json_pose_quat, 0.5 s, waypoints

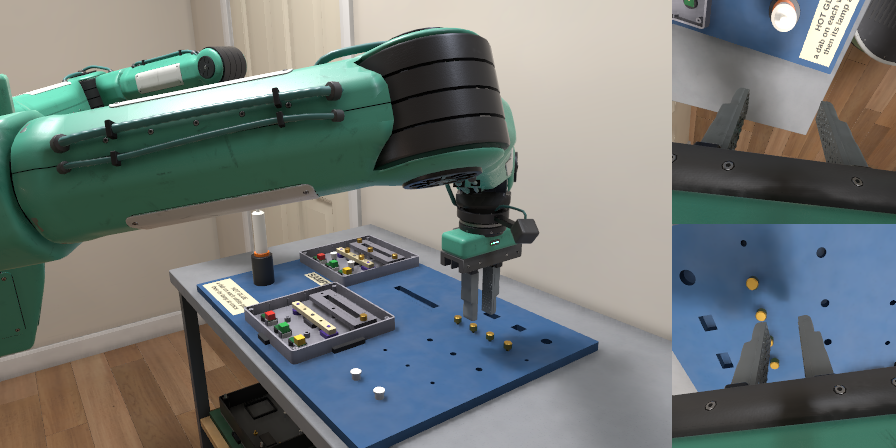R 686 -218 77, 0 1 -100, -100 -3 0, 26. L 497 269 221, 0 -1 -100, -99 -17 0, 60. Base. Camera 156 -785 438, 45 85 -28, 87 -48 -5
{"right": {"position": [0.686, -0.218, 0.077], "rotation": [0.003, -0.717, 0.697, 0.005], "gripper": 0.026}, "left": {"position": [0.497, 0.269, 0.221], "rotation": [0.002, 0.763, -0.646, 0.002], "gripper": 0.060}, "base": [0.000, 0.000, 0.000]}

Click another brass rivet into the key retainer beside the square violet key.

{"right": {"position": [0.713, -0.250, 0.047], "rotation": [-0.001, -0.717, 0.697, 0.002]}}
